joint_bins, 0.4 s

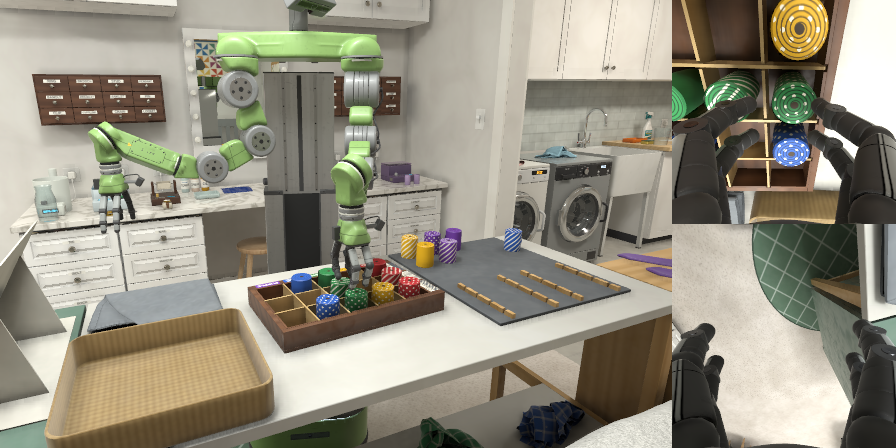R joints 74 -19 70 65 111 158 37, 178 -557 178, 0 0 -100, 100 1 0, 126, tips 18 -74 147, 18 74 147, -18 74 147, -18 -74 147. L joints -12 15 35 55 131 133 -17, 561 104 114, 1 0 -100, 94 35 1, 51, tips 19 33 147, 18 -34 147, -18 -34 147, -18 34 147. Torso joints 772. Base. Camera 1562 -40 535, -96 10 -27, 11 99 -1

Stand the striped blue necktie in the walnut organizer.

128 129 127 128 128 128 128 255 128 128 128 128 128 128 128 128 128 128 128 128 161 69 168 160 110 153 77 103 128 128 128 128 128 128 128 128 128 128 128 128 128 128 128 128
